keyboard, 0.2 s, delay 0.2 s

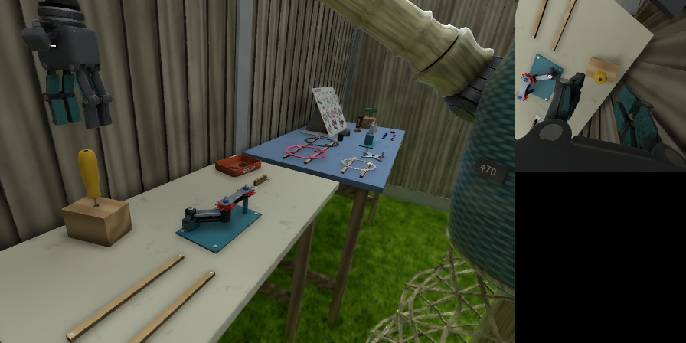R -323 108 494, 1 100 0, -97 1 26, 60. Camera 369, 2 38 93, 100 -6 0

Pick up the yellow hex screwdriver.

-
